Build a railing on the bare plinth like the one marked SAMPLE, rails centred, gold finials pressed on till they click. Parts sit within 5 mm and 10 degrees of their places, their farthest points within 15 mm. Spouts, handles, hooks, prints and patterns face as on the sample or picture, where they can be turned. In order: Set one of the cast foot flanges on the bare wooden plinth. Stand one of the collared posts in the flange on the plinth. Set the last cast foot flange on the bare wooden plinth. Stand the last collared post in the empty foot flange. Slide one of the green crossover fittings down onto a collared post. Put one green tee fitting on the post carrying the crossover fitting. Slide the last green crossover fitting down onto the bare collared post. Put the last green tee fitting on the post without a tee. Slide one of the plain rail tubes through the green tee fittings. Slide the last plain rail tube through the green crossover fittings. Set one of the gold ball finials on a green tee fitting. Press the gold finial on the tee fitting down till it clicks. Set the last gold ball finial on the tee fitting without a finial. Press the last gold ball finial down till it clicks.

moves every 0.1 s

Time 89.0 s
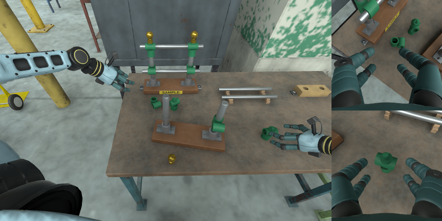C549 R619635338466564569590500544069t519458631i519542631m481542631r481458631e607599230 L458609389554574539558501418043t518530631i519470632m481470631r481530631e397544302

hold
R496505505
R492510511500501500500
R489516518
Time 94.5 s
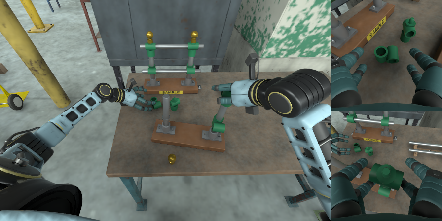C549 R551583344486566574598500518069t519458631i519542631m481523630r481477630e594595254 L479636390573554541548500412083t518550631i519450631m481450631r481550631e411596296

hold
hold
hold
hold
R501501498
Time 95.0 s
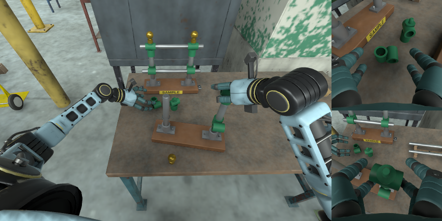C549 R551583345486565575598500518069t519458631i519542631m481523630r481477630e593595255 L479636390574554541548500412083t518550631i519450631m481450631r481550631e411596296

R501503498
R501505498
R501506498
R501506499
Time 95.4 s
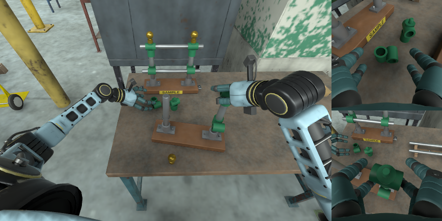C549 R551585345486565575598500518069t519458631i519542631m481523630r481477630e593596254 L479636390574554541548500412083t518550631i519450631m481450631r481550631e411596296

R501506498500501500500
R501507498
R500507498
R500506499
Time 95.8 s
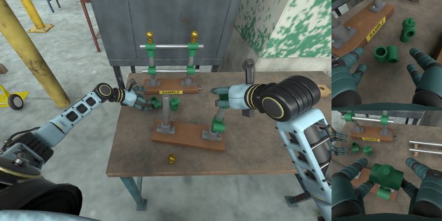C549 R551588345487565575599500517069t519458631i519542631m481523630r481477630e593597253 L479636390574554541548500412083t518550631i519450631m481450631r481550631e411596296

R500506499
R501506498
R501506498
R501506498
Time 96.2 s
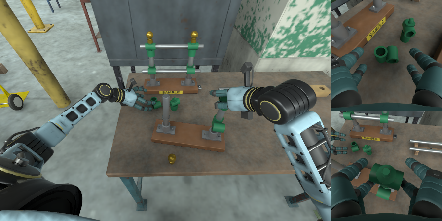C549 R551590345487565575599500517069t519458631i519542631m481523630r481477630e593598252 L479636390574554541548500412083t518550631i519450631m481450631r481550631e411596296

R501506498
R501506499
R500505499
R500504499
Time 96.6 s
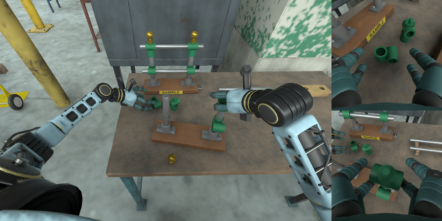C549 R551592345487565575599500517069t519458631i519542631m481523630r481477630e593599251 L479636390574554541548500412083t518550631i519450631m481450631r481550631e411596296

hold
R501499499
R501499499
hold
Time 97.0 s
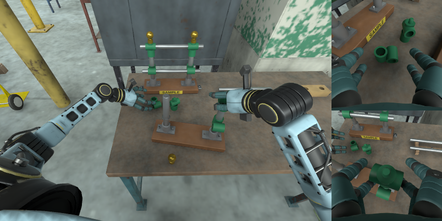C549 R551592345487565575599500517069t519458631i519542631m481523630r481477630e593599251 L479636390574554541548500412083t518550631i519450631m481450631r481550631e411596296

hold
hold
hold
Rt500505500i500496500m500501501r500499501 L507504502
L514509507
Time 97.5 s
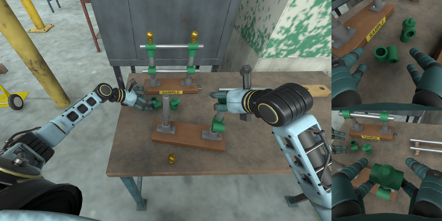C549 R551591345487565575599500517065t519460631i519541631m481524631r481476631e593599251 L480637391573554541548500412083t518550631i519450631m481450631r481550631e412596297

Rt500505500i500496500 L521514511
Rt500504500i500495500 L524516513
Rm500511500r500489500 L523516511
Rm500513499r500487499 L520513509
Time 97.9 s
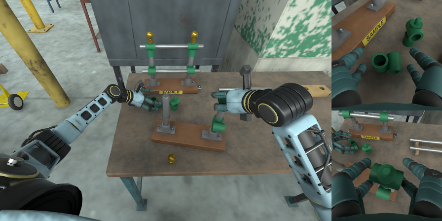C549 R551592345487565575599500517056t519464631i519536631m481528632r481472631e593599251 L487642395574554540548500412083t518550631i519450631m481450631r481550631e420599301

L513508505
Rm500505500r500495500
Rm500501500 L503500499500500500500
Rm500499500r500501500
Rr500501500
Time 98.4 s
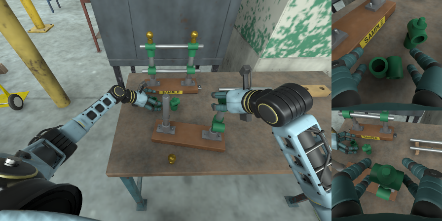C549 R551592345487565575599500517055t519465631i519536631m481536631r481464631e593599251 L490644396574554540548500412083t518550631i519450631m481450631r481550631e424600302

Rm500499500
Lm500516500r500484500
Lm500518501r500482501
Lm500518500r500482500
Lm500508499r500482498
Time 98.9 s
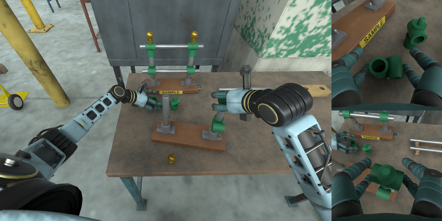C549 R551592345487565575599500517055t519465631i519536631m481536631r481464631e593599251 L490644396574554540548500412083t518550631i519450631m481461632r481539632e424600302

Lm500515499r500482498
Lm500516499
Lm500518499r500486498
hold
hold
Lm500517499r500485499
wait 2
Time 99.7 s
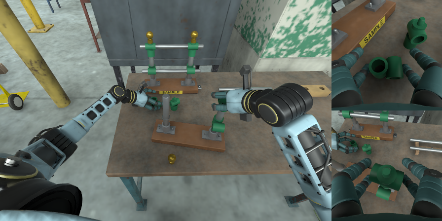C549 R551592345487565575599500517055t519465631i519536631m481535631r481464631e593599251 L490644396574554540548500412083t518550631i519450631m481462632r481538632e424600302

R502493491 L500488497500501500500
R503487484 L500475495500503500500
R505482481501498500500 L500457489500505500500
R506479482501495500500 L501444481500508500500
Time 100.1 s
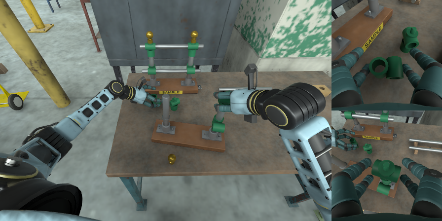C549 R552588341486565575598500518055t519465631i519536631m481535631r481464631e594599250 L490635394575554538545500411083t518550631i519450631m481462633r481539632e421598302

R506472487501489501500 L501436475500510500500
R505465491501483501500 L502433472500512500500
R501461498501479501500 L502433470500513500500
R496461503501477501500 L503433469500514500500e481475504
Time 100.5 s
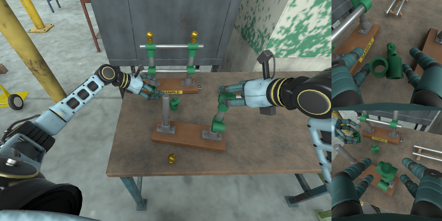C549 R553577339472564572593501536055t519465631i519536631m481535631r481464631e597595251 L490614385579555528533500406083t518550631i519450631m481462633r481539632e412591302

R490464508501476501500 L504434467500515500500
R486467511501476501500 L505435465500516500500
R484471513501477501500 L507437462499516499500
R483474514502477501500 L509440458499517499500
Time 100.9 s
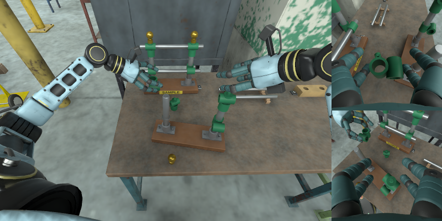C549 R548566343453563561580501560055t519465631i519536631m481535631r481465631e596587259 L492593373582555514517500401083t518550631i519450631m481462633r481539632e407583303

R482477515502477501500 L514446453499518499500
R482479515502477501500 L518454448500519500500
R481481515502477501500 L523470445500520500500
R481483515502477501500 L525485446500519500500
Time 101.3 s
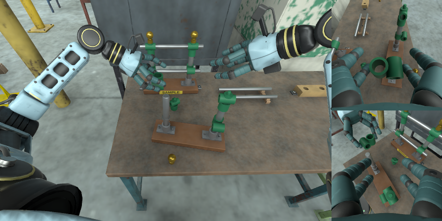C549 R541559348437562547561501579055t519465631i519536631m481535631r481465631e592579267 L498580357583555497496500400083t518550631i519450631m481462633r481539632e406580305

R481484515502477501500 L522500456500516499500
R481485515502477501500 L516507469500511499500
R482487514502478501500 L509508483499507499500
R484489512501481501500
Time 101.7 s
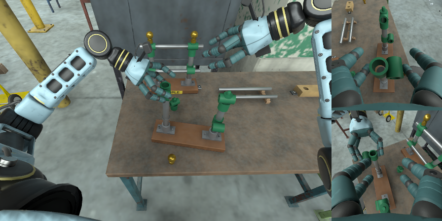C549 R534555353426561530537500593055t519465631i519536631m481535631r481465631e584568274 L503582347583555486484500401083t518550631i519450631m481462633r481539632e408582305

R489492507501487501500
hold
R499498499
hold
